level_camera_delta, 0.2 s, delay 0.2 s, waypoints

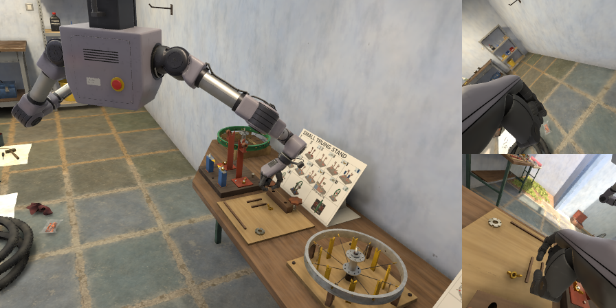R 210 775 1307, -1 100 0, -96 0 -28, 7, tips 16 30 108, 22 62 109, 5 44 75, -11 40 66, -27 38 60. L -710 588 1774, 0 100 0, 17 0 -99, 0, tips 21 -44 81, 20 -47 125, 5 -44 74, -11 -40 66, -27 -38 60. Base. Camera 871, 3 42 90, 100 -6 0

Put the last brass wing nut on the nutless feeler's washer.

R500512500500500500499t499500500i500500500m500500500r500500501l500500501 L500500500500501500500t500500500i500499500m500500500r500500500l500501500 B500500500
